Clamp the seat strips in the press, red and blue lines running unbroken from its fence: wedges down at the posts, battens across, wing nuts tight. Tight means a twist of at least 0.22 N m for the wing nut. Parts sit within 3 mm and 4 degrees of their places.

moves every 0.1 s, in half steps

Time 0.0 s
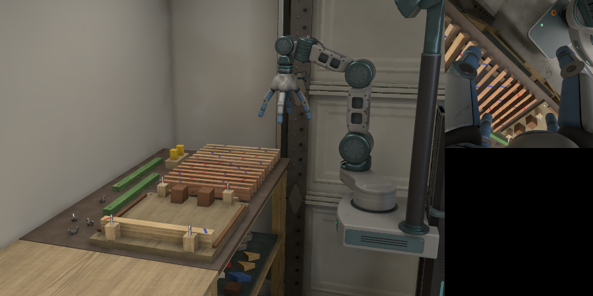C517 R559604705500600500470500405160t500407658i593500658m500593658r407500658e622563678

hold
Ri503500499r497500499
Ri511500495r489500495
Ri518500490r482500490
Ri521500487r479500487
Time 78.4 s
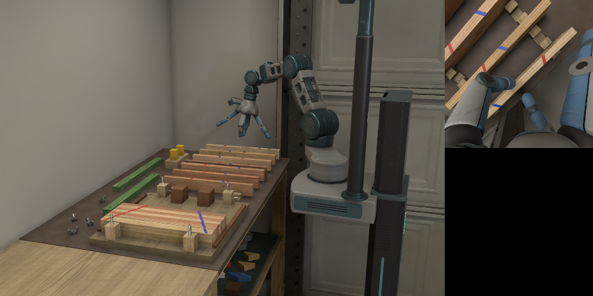C517 R521646800478597489529517594023t500479657i624500638m500521657r376500638e577564754

hold
hold
R503498499
hold
hold
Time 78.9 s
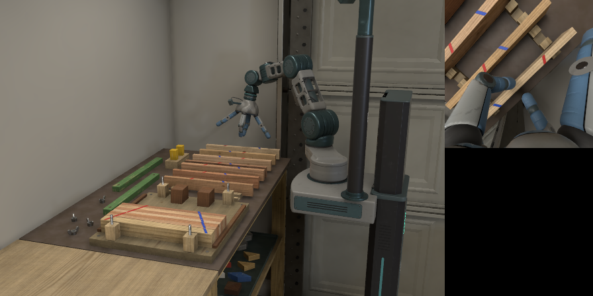C517 R522646800478597489529517594023t500479657i624500638m500521657r376500638e578564754

hold
R497514501504500491500
R497528501508500481500
R492542497513500475500
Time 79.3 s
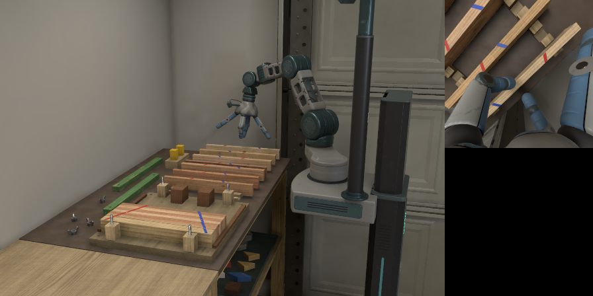C517 R522649800484598492530513595023t500479657i624500638m500521657r376500638e575564753

R494548498515500471500
R498548499512500476500
R500546500507500486500e476516500
R502540501
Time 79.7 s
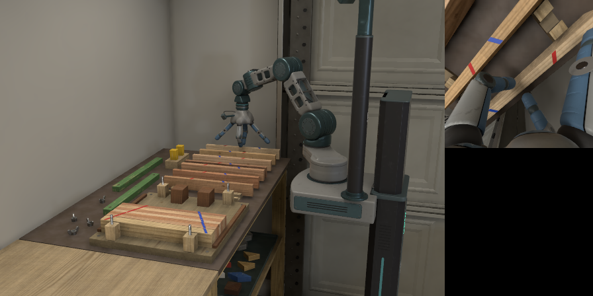C517 R521659800500600499531502595023t500479657i624500638m500521657r376500638e567567752

R502530501
R498516499
hold
hold
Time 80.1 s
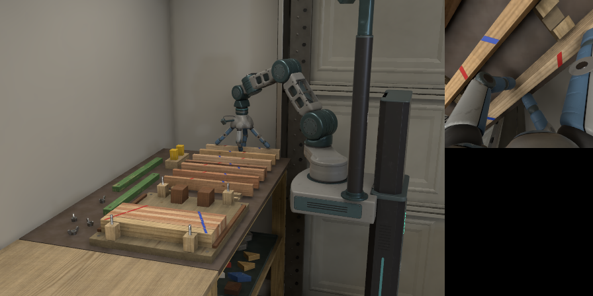C517 R521663800500600499531501595023t500479657i624500638m500521657r376500638e566568753

Rt500504500m500496500
hold
Rt500504500m500496500
Rt500504500m500495500
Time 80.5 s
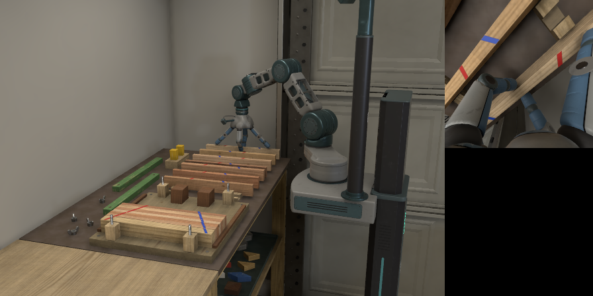C517 R521663800500600499531500595017t500482657i624500638m500519657r376500638e566568753

Rt500504500m500501500
Rt500504498m500493497
Rt500513492i497500502m500478487r502500502
Rt500521486i494500505m500464476r506500505
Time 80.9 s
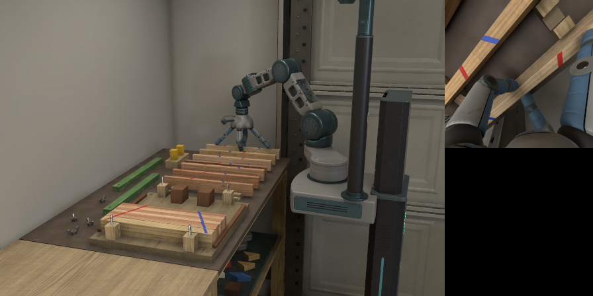C517 R521663800500600499531501595012t500485656i622500640m500517657r377500639e566568753

R500496500t500524484i493500506m500462472r507500506
R500478500i493500505r507500506
R500456500i493500505r507500505
R500430500i493500505r507500505
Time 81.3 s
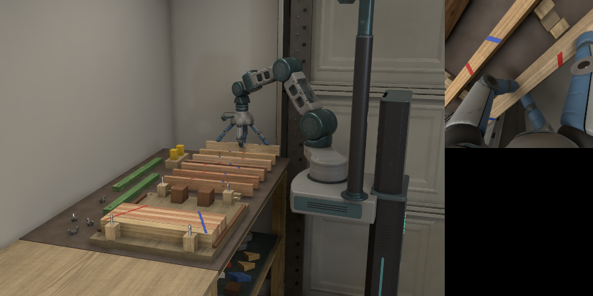C517 R522657800500600499531501595011t500486656i618500643m500516657r381500643e567567751

R498410499i493500505r507500505
R497400493
R495402482
R484426453
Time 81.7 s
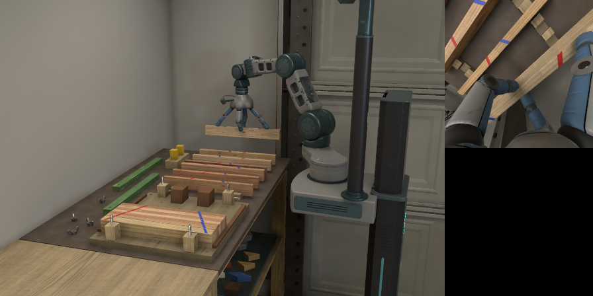C517 R521637798500600500531500595011t500486656i618500643m500516657r382500643e569562747

R473456420500500500500
R466482398e513478450
R467496394500500500500
R467502397
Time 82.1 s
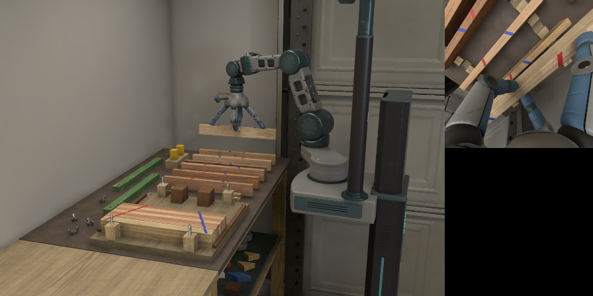C517 R515634780500600500531500595011t500486656i618500643m500516657r382500643e572557736

R467504397499500502500
R467502397
R469502398
R465502396
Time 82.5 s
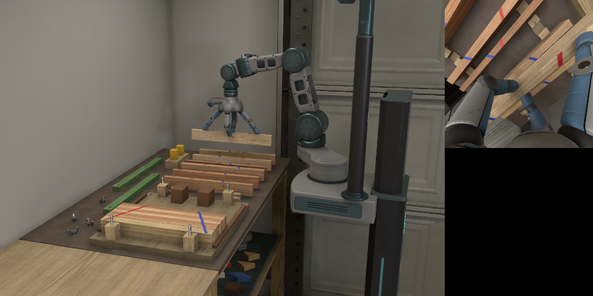C517 R507635755499600500531500595011t500486656i618500643m500516657r382500643e572555727

R465502396
R467500397
R467502397499500502500
R467502397
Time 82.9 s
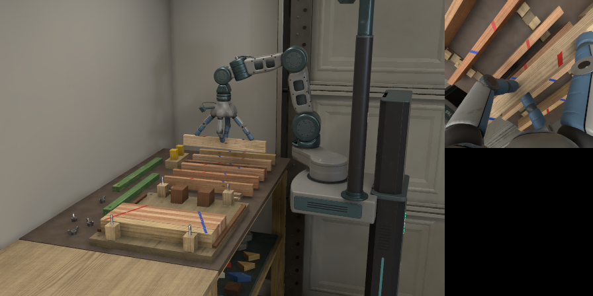C517 R500635736499600500532500595011t500486656i618500643m500516657r382500643e570553721

R467502397e480500479
R467500397i493500505m500462471r507500505e476502478
R467502397502498501500e471502475
R465502396
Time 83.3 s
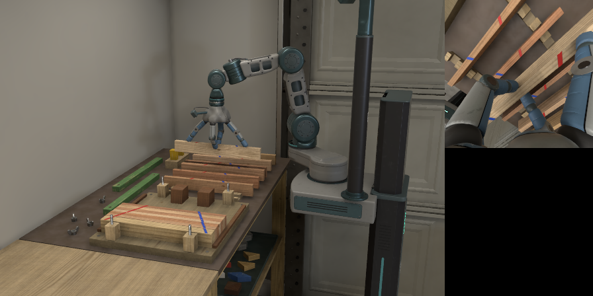C517 R492636711498600501531499595011t500486656i618500643m500516657r382500643e564554716

R467502394499500502500
R467502397
R469502398
R467502397
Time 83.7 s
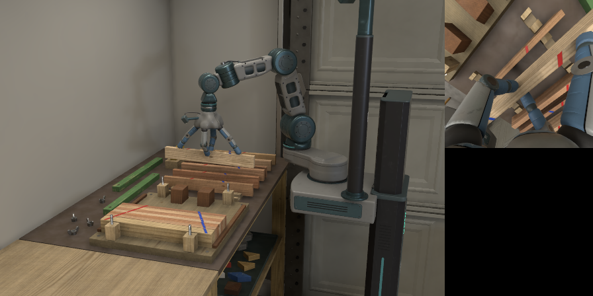C517 R485636689498600501532500595011t500486656i618500643m500516657r382500643e556554708

R467502397
R465502396501498503500
R467502397
R467502397
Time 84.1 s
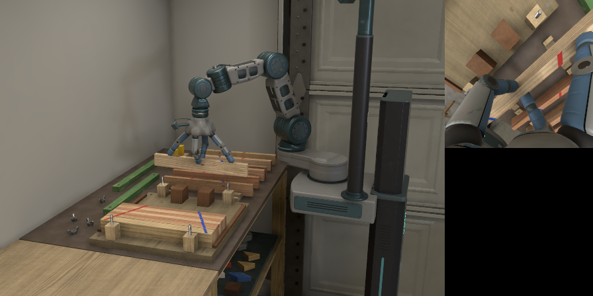C517 R478637667497600501531500595011t500486656i618500643m500516657r382500643e545556697

R466500398499500502500
R467500397
R468502395
R467502397501500503500t500522486
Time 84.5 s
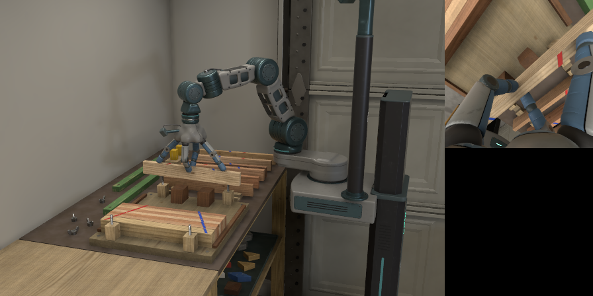C517 R471638645497600501531500595011t500486656i618500643m500516657r382500643e535560683

R467502397
R467502397e457538426
R469506398e459542425
R471524409e464538429
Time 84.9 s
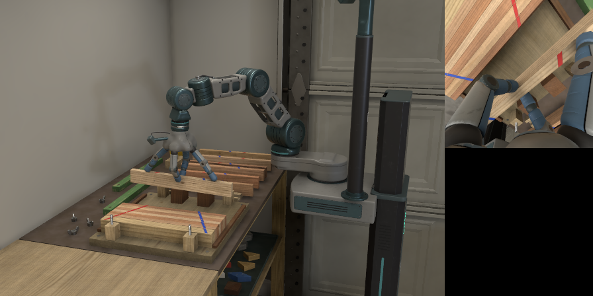C517 R464639624496600501531500595011t500486656i618500643m500516657r382500643e525568667

R476542422
R486560454
R493568483
R498560499
